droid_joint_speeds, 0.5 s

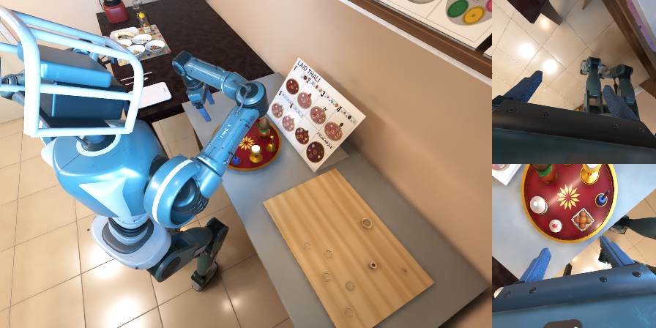R joints 106 6 -95 90 97 -100 145, 429 6 206, 13 -24 -96, -88 -47 0, 90. L joints 109 91 -79 140 -67 109 -128, 247 329 238, 0 0 -100, 0 -100 0, 110. Torso joints 337. Base. Camera -94 -498 848, 48 31 -82, 52 -85 -1

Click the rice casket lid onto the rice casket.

done
